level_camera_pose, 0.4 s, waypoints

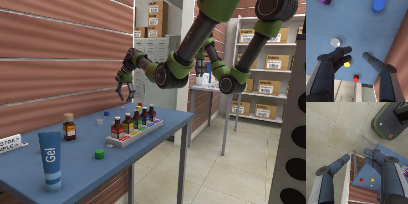R 290 92 1283, 0 100 -7, 4 -7 -100, 33, tips 0 -25 146, 12 24 146, -12 24 146. L -143 226 1098, 5 100 -4, -88 6 46, 25, tips 0 22 146, 12 -21 147, -12 -20 147. Base. Camera 1091, 1 22 98, 100 -4 0
R572523571500600493504493400033t500500500i500500500m500500500 L464556525505600496412506546025t500500500i500500500m500500500 B500500500

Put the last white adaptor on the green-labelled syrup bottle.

R573523571500600493504493400033 L458565538504600498416504555026m500499500
